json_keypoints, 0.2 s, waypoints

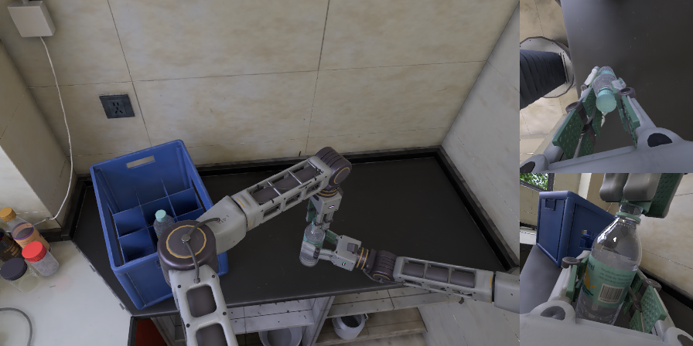R 609 23 128, 51 86 1, 86 -51 -1, 55. L 607 15 234, 0 0 -100, 98 22 0, 27. Camera 55 265 1088, 66 -9 -75, -12 -99 1
{"right": {"points": [547.3, -79.8, 126.9, 576.5, 42.5, 128.6, 641.1, 4.0, 127.9]}, "left": {"points": [606.8, 14.5, 353.8, 629.6, 19.7, 233.8, 583.6, 9.5, 233.8]}}

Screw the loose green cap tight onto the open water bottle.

{"right": {"points": [546.9, -79.7, 128.1, 577.5, 41.7, 129.9, 639.0, 5.0, 129.6]}, "left": {"points": [605.3, 14.9, 348.5, 614.8, 17.5, 228.5, 595.4, 12.7, 228.6]}}
